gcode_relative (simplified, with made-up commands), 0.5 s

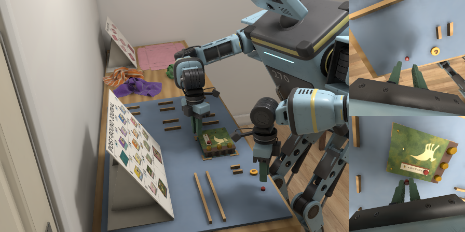R 511 -38 74, 1 1 -100, -17 99 0, 13. L 470 311 68, 0 1 -100, -74 -68 -1, 28. Base. Camera 1072 1084 763, -35 -83 -44, -90 43 -9

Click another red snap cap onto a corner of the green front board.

T1 G91 G1 X-27.9 Y-3.8 Z0.2 A0.2 B0.0 C-25.4 S7.1
